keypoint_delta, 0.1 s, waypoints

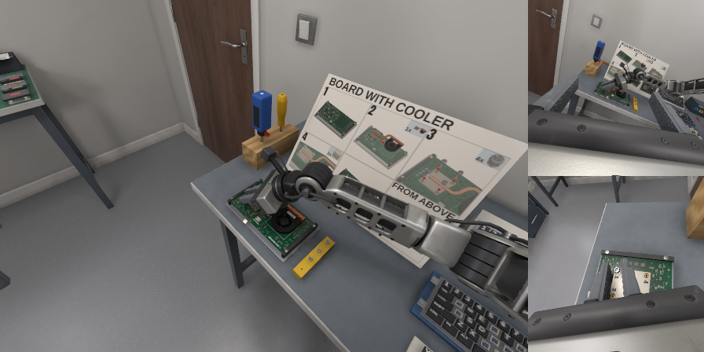R -43 462 388, -68 64 36, 47 0 88, 17. L -305 236 120, 67 7 74, 74 -18 -65, 110. Base. Head -10 45. Camera 505, 0 71 71, 100 0 0

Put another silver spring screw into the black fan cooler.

R501489499500501501500501501 L501500501 B500500500 E499500
